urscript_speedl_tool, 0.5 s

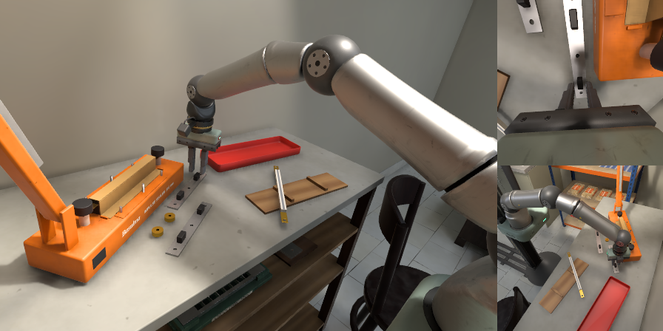R -91 424 790, 0 100 0, -97 0 24, 22. Base. Camera 465, 6 45 89, 99 -13 0

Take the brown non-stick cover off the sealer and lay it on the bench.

speedl(in_tool([0.040, 0.026, -0.177, 0.00, 0.00, 0.00]), a=5)
rq_move(204)
set_base([0.000, 0.000, 0.000])
